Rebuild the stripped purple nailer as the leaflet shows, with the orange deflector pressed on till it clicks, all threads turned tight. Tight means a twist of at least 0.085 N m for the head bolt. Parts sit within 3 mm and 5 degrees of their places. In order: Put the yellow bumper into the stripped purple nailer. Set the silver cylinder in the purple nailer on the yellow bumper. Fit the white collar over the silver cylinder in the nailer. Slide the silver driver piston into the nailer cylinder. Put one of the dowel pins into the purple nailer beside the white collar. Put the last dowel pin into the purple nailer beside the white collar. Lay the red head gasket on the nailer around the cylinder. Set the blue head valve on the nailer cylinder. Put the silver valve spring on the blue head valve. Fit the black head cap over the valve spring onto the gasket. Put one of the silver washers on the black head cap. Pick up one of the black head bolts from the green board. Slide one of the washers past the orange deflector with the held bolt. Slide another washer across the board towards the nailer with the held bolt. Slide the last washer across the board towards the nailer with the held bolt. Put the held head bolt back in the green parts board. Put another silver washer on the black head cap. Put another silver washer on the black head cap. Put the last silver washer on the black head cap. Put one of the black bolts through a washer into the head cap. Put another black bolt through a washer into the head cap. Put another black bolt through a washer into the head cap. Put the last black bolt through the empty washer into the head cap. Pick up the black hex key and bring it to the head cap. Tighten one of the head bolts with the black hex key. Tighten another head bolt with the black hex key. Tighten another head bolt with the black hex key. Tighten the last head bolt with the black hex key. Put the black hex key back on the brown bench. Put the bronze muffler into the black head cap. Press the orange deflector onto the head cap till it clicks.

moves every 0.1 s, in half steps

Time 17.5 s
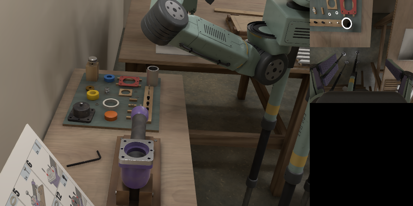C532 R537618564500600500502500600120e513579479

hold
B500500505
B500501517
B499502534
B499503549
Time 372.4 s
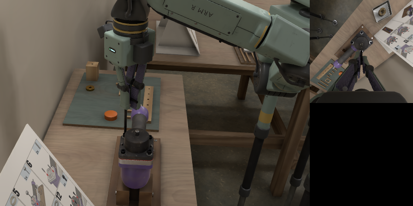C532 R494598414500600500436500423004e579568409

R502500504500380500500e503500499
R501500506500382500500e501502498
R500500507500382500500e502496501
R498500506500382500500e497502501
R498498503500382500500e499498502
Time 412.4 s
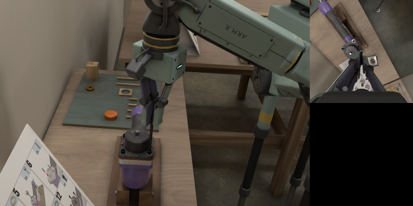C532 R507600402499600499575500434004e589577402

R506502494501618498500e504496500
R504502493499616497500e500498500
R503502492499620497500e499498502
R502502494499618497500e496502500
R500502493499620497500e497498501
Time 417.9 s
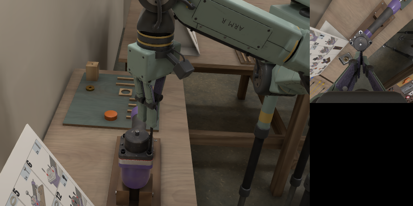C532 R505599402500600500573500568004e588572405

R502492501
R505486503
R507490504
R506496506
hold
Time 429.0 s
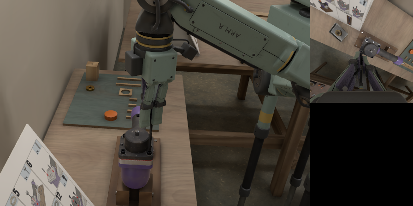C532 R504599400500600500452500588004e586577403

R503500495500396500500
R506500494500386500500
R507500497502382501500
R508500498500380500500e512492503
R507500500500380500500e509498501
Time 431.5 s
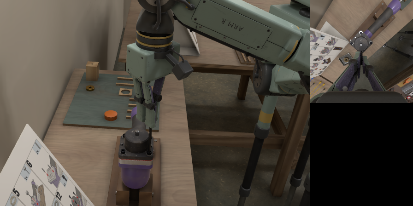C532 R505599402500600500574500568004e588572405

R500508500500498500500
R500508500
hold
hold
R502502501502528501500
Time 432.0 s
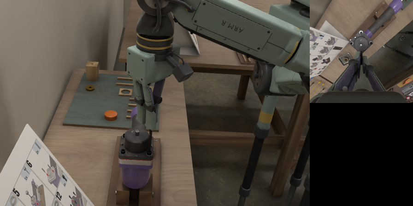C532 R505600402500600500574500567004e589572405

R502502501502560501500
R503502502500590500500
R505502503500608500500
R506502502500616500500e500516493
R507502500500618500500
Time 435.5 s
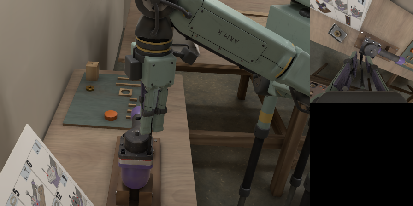C532 R504601400500600500461500592022e586579401

R500490500
R500478500
R500466500e497474512
R501458498502496501500e498464518
R500464496512478503500e501478513
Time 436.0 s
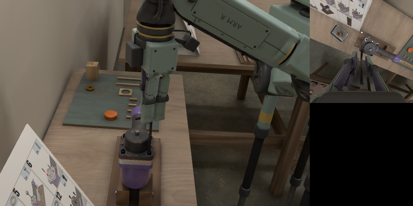C532 R504593400499600502459498591022e585574404

R503476492526458507500e506500499
R503488488542438505500e511516490
R504494486553422503500e517524485
R505496484563414495500e518532483
R506496483568414487500e518536483
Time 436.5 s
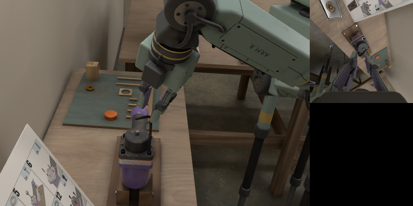C532 R506590397484590540414468538022e588578402

R506498483572418477500e514538483
R505498482577422469500e514542483
R504500483580430461500e509546482
R506502483584438454500e509550482
R506506483586448448500e508554484
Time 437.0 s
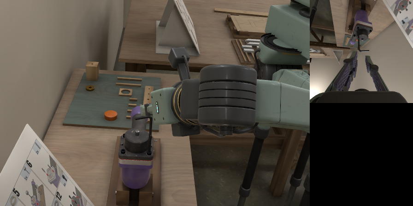C532 R507590392469552579408504461022e591590397

R506508480586456444500
R505514482586466441500
R506522483580478442500
R505534484567488451500
R502542489553494463500e515550495
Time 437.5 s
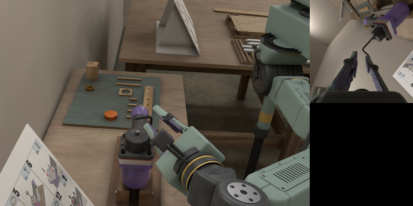C532 R508596387463506593437572470022e594606394

R500538500531498477500
R496526509513500491500
R494514517
R494506517
R497500512
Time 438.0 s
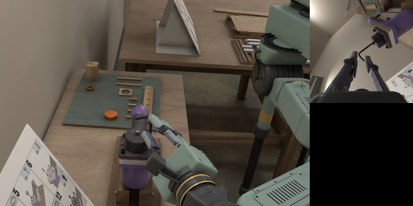C532 R507601390463499593443579477022e597612393

hold
R500500500
hold
R499500502
R498498511498502503500
R495498518498506506500
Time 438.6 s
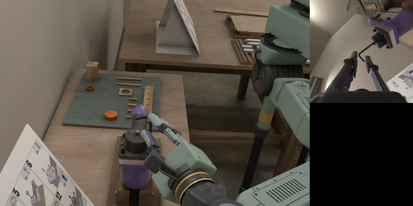C532 R507601391463500593442578477022e598612393

R494498525498506506500
R491498525500504504500
R494498520
R497500512
R498500506
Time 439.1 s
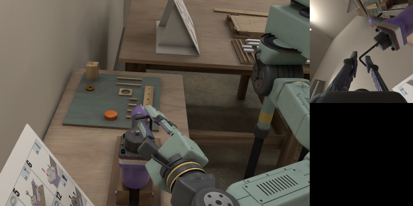C532 R505600397466499594438576479022e598613393

hold
hold
R500500500500500500478
hold
hold
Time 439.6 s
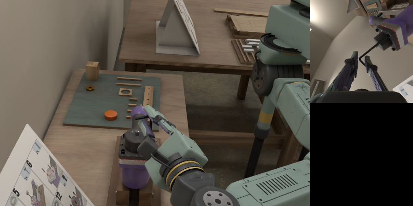C532 R505600397466499594439576479018e598613393

hold
hold
hold
hold
hold
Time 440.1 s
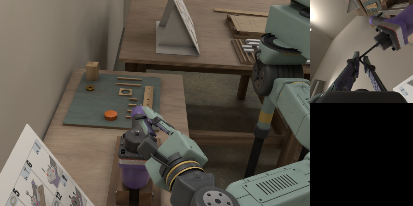C532 R505600397466499594438576479010e598613393

R500492500
R500480500
R499464502496500502500
R496456507491500503500
R485460524474502512500e490450505
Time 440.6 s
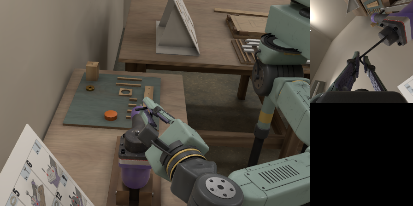C532 R505595397466501594438575477010e597609393

R474468540455504521500e487438509
R467480555441508529500e482432510
R462486563430514531500e479426515
R458494566426522531500e470424521
R457498567423528531500e467422526
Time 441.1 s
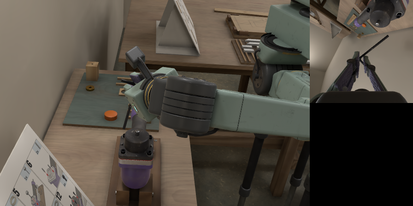C532 R496588412471545585419536453010e591590397

R457502567425534528500e463426531
R459504567428538523500e451444528
R459512567429544518500e438456529
R458526566430548512500e429470528
R458544566432552509500e424478529
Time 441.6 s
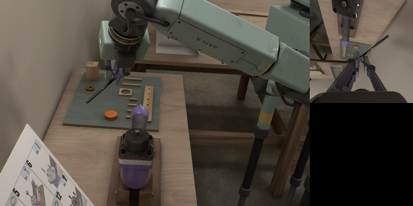C532 R484592430484586548402493481010e576576405

R461564561438552503500e430482531
R465584554446546499500
R472596544457538496500
R479604532470530495500
R485610524479522496500
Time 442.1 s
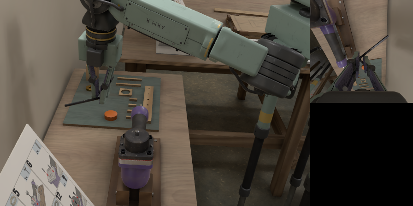C532 R476614443497600509403495524010e561576410

R489612517485514497500
R492610512489510498500
R496606507494506498500
R498594503498504499500
R501576503
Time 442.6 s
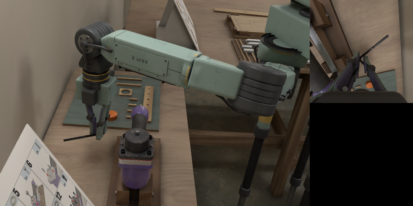C532 R474643446500600500405500533010e556586408

R500556500e500518493
R500538500
R500526500
R500512500
R500504500
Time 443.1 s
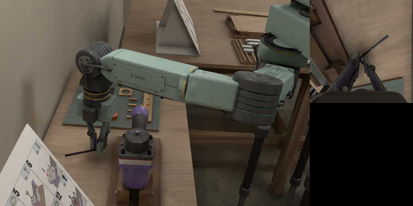C532 R474653446500600500406500533010e555590407

hold
hold
R502508501
R502518501499502502500
R502526501
R502530501500502500500
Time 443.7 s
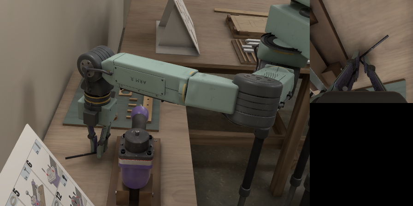C532 R474656446500600500406500534010e555591406

R502524501500502500500
R500518500
R500512500
R500510500
hold
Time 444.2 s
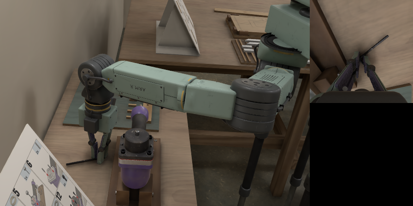C532 R474661446500600500406500534010e555593406

hold
R500502500500500500510
hold
hold
hold
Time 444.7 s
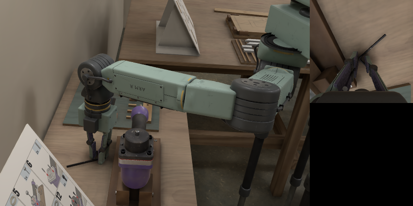C532 R474661446499600500406499534020e555593406

hold
hold
R503498499
R503490499
R500476504500500500526
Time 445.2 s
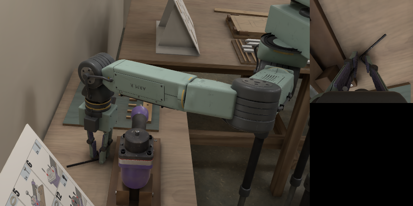C532 R474660446500600500406500534020e555593406

R496464509
R493458526
R490460553
R485468576
R480474594
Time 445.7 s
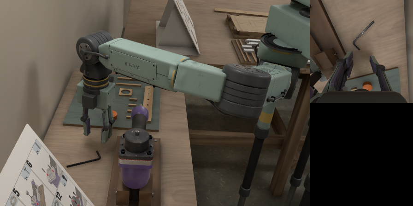C532 R471650459500600500406500534046e550588411

R480480601
R479484606
R478488607
R479492606
R479492606
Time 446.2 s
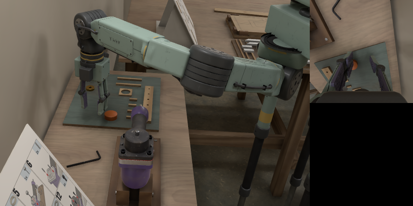C532 R466646487500600499406500534046e534585425

R479492606
R478492607
R477494606
R479494603503500499500
R479496606
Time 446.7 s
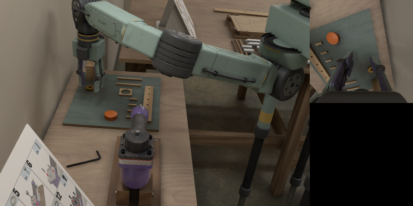C532 R460644516501600500406501534046e519585445

R481502600
R482508591
R486514567
R490520548
R494526525
